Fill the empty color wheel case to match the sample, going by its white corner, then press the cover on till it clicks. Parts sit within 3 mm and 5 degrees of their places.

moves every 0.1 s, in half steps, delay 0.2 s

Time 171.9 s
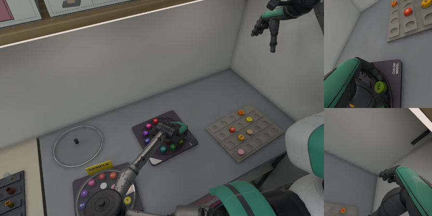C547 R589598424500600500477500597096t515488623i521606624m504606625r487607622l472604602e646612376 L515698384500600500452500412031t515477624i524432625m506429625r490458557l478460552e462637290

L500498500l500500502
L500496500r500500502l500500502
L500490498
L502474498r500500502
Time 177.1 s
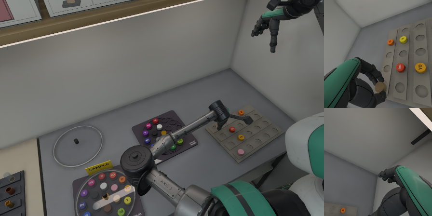C547 R589598424500600500477500597096t515488623i521606624m504606625r487607622l472604602e646612376 L554684395501600500463500407019t515470624i524438626m506436625r490458557l479459552e475639320

L387504500498492502500
L389510500498492500500
L391514499500492500500
L402516499500494500500
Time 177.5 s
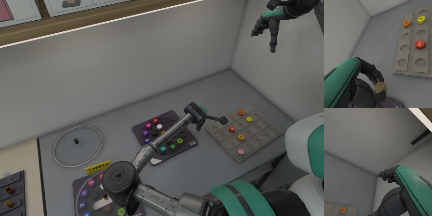C547 R589598424500600500477500597096t515488623i521606624m504606625r487607622l472604602e645612376 L531685395500600500469500405019t515470624i524438626m506436625r490458556l478458551e467637307

L414518499500494500500e482486457
L431518501500494502500e489490470
L445518502500494502500
L465518499
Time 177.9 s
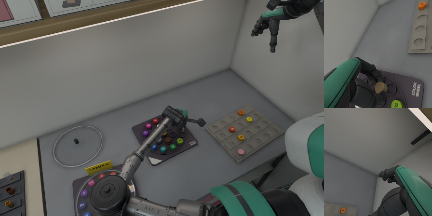C547 R589598424500600500477500597096t515488623i521606624m504606625r487607622l472604602e646612375 L513689395500600500473500404018t515470624i524438626m506436625r490457556l478458551e463635298

L479512498500498500500
L492506500
hold
L500500500
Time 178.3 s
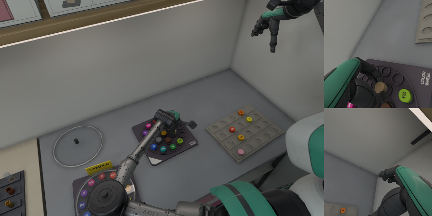C547 R589598424500600500477500597096t515488623i521606624m504606625r487607622l472604602e646612375 L508691395500600500475500403018t515470624i524438626m506436625r490457556l478458551e463636296

hold
hold
L502512502
L503524505
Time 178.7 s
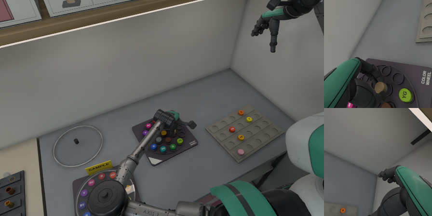C547 R589598424500600500477500597096t515488623i521606624m504606625r487607622l472604602e646612375 L508692395500600500475500403018t515470624i524438626m506436625r490457556l478458551e463636296

L503528505
L500520502
L500514500
L500510498
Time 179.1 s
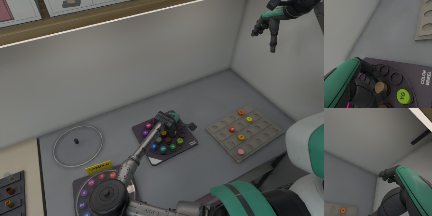C547 R589598424500600500477500597096t515488623i521606624m504606625r487607622l472604602e646612375 L508696396500600500475500403018t515470624i524438626m506436625r490457556l478458551e464637297

L500508498
L500508500t502488497i499505498m500506498
Lt500496499i500502499m500502499
Lt500501500i500499500m500499500
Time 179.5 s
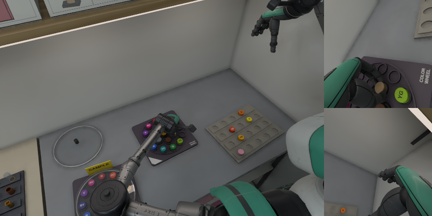C547 R589598424500600500477500597096t515488623i521606624m504606625r487607622l472604602e646612375 L508698396500600500475500403019t515471624i524438626m506437625r490457556l478458551e464638297

Li500499500m500498500
Lt500501500i500498500m500498500
Lt500502500i500497500m500497500
Lt500505500i500493500m500494501r500501501l500501501
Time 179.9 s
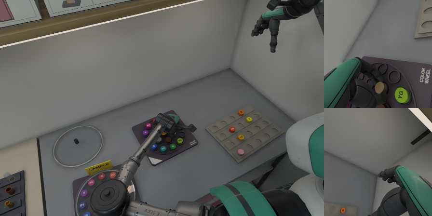C547 R589598424500600500477500597096t515488623i521606624m504606625r487607622l472604602e646612375 L508698396500600500475500403022t515473624i524436625m506435625r490457556l478458551e464638297

Li500495500m500493501r500503503
Lt500502500m500497500r500502506l501502505
Ll500501504
Li499500500m500501500l501502504
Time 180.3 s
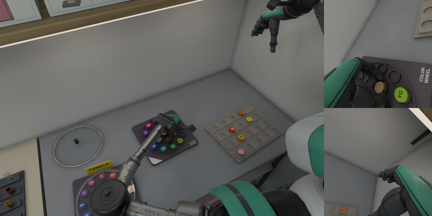C547 R589598424500600500477500597096t515488623i521606624m504606625r487607622l472604602e646612375 L508698396500600500475500403032t515477624i524430625m506429625r490460559l478460553e464638297

Lr500500502l501502503
Lr500500502l501501503
Lr500500502
Lr500500502
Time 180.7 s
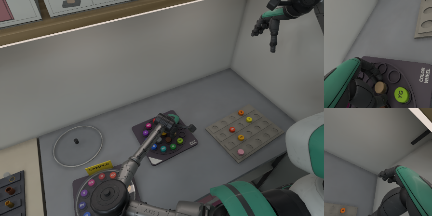C547 R589598424500600500477500597096t515488623i521606624m504606625r487607622l472604602e646612375 L508698396500600500475500403032t515477624i523430625m506430625r490460563l479462558e464638297

L500496498r500500502l500499501
L500490498
L500476498
L506462499
